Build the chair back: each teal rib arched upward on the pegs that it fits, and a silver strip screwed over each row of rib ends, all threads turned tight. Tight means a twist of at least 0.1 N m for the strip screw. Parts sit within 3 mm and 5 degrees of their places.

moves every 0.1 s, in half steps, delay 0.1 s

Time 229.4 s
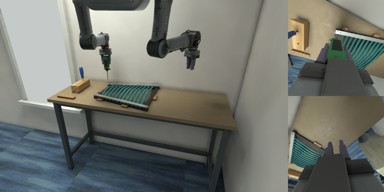C525 R577592557500600500560500420024e515544492 L415607638500600500600500493046e408545548

L499506501
hold
hold
hold
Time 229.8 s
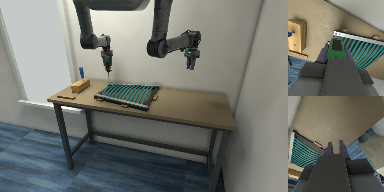C525 R577592557500600500560500420024e515544492 L416609639500600500600500494046e408545549

L500512500
L499524501
L499520501
L499512501
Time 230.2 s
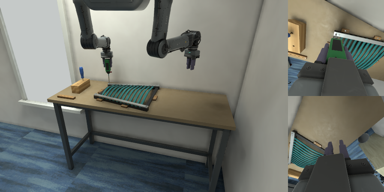C525 R577592557500600500560500420024e515544492 L416613639500600500600500494046e408545549

L499510499
hold
hold
hold
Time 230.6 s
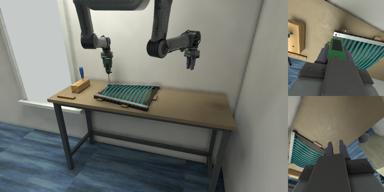C525 R577592557500600500560500420024e515544492 L416613639501600500600499494046e409545550

hold
hold
hold
hold
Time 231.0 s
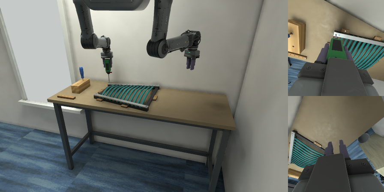C525 R577592557500600500560500420024e515544492 L416613639501600500600499494046e409545550

hold
hold
hold
L500510497
